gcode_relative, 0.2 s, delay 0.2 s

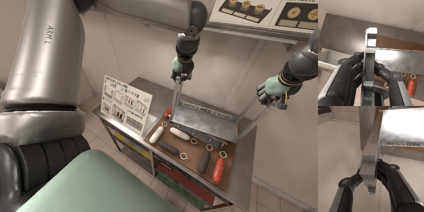R 699 -143 1234, 45 -9 -89, -18 97 -18, 0, tips 0 -9 145, 23 -1 144, 0 8 148, -23 18 150. L 632 236 1238, 38 17 -91, 18 -98 -11, 0, tips 0 7 144, 23 -14 150, 0 -7 146, -23 3 143. Base. Camera 131 45 1586, 58 37 -73, 54 -84 0

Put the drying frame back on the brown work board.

T1 G91 G1 X22.5 Y-0.5 Z-1.0 A0.0 B0.0 C-2.9 S0.0
T2 G91 G1 X40.2 Y0.3 Z-0.8 A0.3 B-0.1 C-2.9 S0.3
